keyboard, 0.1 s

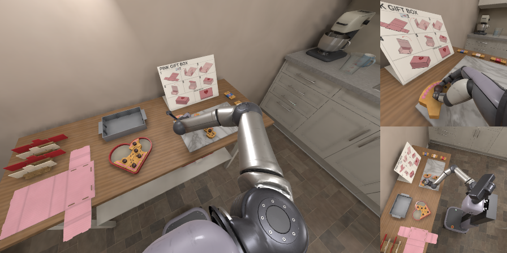R -55 582 528, -45 70 56, 77 -1 63, 8, tips 13 25 104, 13 53 105, 5 37 54, -8 36 48. Base. Camera 663, 0 79 62, 100 0 0

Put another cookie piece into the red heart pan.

> a19 r1 s12 i1 q5 x8
